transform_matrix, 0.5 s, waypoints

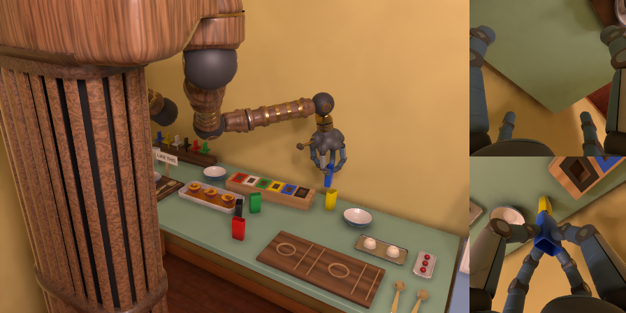R 724 -368 196, 21 -13 -97, 98 7 20, 41, tips 0 -29 179, 21 0 179, 0 31 179, -19 0 179. L 528 600 151, 0 0 -100, 0 -100 0, 195, tips 0 110 179, 110 0 179, 0 -110 179, -110 0 179. Base. Camera -648 -739 898, 78 46 -43, 51 -86 1
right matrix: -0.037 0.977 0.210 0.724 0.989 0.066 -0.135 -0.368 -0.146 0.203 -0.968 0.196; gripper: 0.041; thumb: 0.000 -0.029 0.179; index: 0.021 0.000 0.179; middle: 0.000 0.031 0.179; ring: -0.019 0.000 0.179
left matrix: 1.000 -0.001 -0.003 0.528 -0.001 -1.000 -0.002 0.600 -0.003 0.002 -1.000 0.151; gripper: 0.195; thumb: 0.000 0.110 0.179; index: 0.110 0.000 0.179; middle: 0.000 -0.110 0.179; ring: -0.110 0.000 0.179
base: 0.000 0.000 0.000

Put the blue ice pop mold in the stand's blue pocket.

right matrix: -0.039 0.978 0.204 0.718 0.989 0.066 -0.129 -0.250 -0.140 0.197 -0.970 0.175; gripper: 0.026; thumb: 0.000 -0.021 0.175; index: 0.006 -0.001 0.171; middle: 0.001 0.018 0.174; ring: -0.007 0.000 0.173
left matrix: 1.000 -0.001 -0.001 0.528 -0.001 -1.000 -0.001 0.600 -0.001 0.001 -1.000 0.151
